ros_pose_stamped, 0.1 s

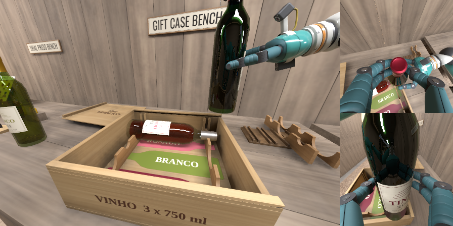R 553 -14 270, -5 96 -29, 100 7 4, 73, tips 0 -51 145, 12 39 146, -12 39 147. L 545 0 425, 68 -20 -71, -29 -96 0, 22, tips 0 25 145, 12 -13 147, -12 -15 146. Base. Head 19 21. Camera 197 30 256, 89 30 -35, 32 -95 0
right_pose: {position: {x: 0.5527, y: -0.0138, z: 0.2697}, orientation: {x: -0.540, y: -0.595, z: -0.419, w: 0.423}}
right_gripper: {position: 0.0735}
right_thumb: {thumb_x: 0.0000, thumb_y: -0.0514, thumb_z: 0.1453}
right_index: {index_x: 0.0115, index_y: 0.0394, index_z: 0.1464}
right_middle: {middle_x: -0.0115, middle_y: 0.0391, middle_z: 0.1466}
left_pose: {position: {x: 0.5448, y: -0.0002, z: 0.4255}, orientation: {x: 0.914, y: -0.136, z: 0.378, w: 0.054}}
left_gripper: {position: 0.0217}
left_thumb: {thumb_x: 0.0000, thumb_y: 0.0248, thumb_z: 0.1450}
left_index: {index_x: 0.0115, index_y: -0.0132, index_z: 0.1465}
left_middle: {middle_x: -0.0115, middle_y: -0.0147, middle_z: 0.1464}
base: {forward: 0.0000, left: 0.0000, turn_left: 0.000}
head: {pan: 0.324, tilt: 0.358}

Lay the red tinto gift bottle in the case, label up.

right_pose: {position: {x: 0.5519, y: -0.0138, z: 0.2702}, orientation: {x: -0.539, y: -0.595, z: -0.419, w: 0.423}}
right_gripper: {position: 0.0703}
right_thumb: {thumb_x: 0.0000, thumb_y: -0.0516, thumb_z: 0.1453}
right_index: {index_x: 0.0115, index_y: 0.0369, index_z: 0.1469}
right_middle: {middle_x: -0.0115, middle_y: 0.0341, middle_z: 0.1466}
left_pose: {position: {x: 0.5432, y: 0.0001, z: 0.4290}, orientation: {x: 0.914, y: -0.135, z: 0.379, w: 0.056}}
left_gripper: {position: 0.0068}
left_thumb: {thumb_x: 0.0000, thumb_y: -0.0061, thumb_z: 0.1302}
left_index: {index_x: 0.0115, index_y: 0.0106, index_z: 0.1339}
left_middle: {middle_x: -0.0115, middle_y: 0.0092, middle_z: 0.1352}
base: {forward: 0.0001, left: 0.0000, turn_left: 0.000}
head: {pan: 0.321, tilt: 0.358}
